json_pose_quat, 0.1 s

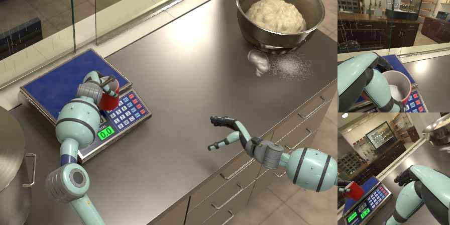R 571 30 237, 8 92 -39, 100 -9 0, 96, tips 15 -12 123, 21 106 124, 4 106 126, -12 107 121. L 730 388 241, 39 -50 -77, -78 -62 1, 70, tips 15 -5 124, 21 -89 125, 4 -91 125, -13 -88 122. Camera -562 249 1675, 64 -4 -77, 4 -100 8
{"right": {"position": [0.571, 0.030, 0.237], "rotation": [0.374, -0.616, -0.562, -0.406], "gripper": 0.096, "thumb": [0.015, -0.012, 0.123], "index": [0.021, 0.106, 0.124], "middle": [0.004, 0.106, 0.126], "ring": [-0.012, 0.107, 0.121]}, "left": {"position": [0.730, 0.388, 0.241], "rotation": [0.149, 0.848, -0.407, 0.304], "gripper": 0.070, "thumb": [0.015, -0.005, 0.124], "index": [0.021, -0.089, 0.125], "middle": [0.004, -0.091, 0.125], "ring": [-0.013, -0.088, 0.122]}}

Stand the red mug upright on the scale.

{"right": {"position": [0.570, 0.029, 0.237]}, "left": {"position": [0.756, 0.430, 0.243], "rotation": [0.121, 0.876, -0.346, 0.313], "gripper": 0.056, "thumb": [0.017, -0.039, 0.119], "index": [0.021, -0.069, 0.124], "middle": [0.004, -0.080, 0.124], "ring": [-0.012, -0.083, 0.122]}}
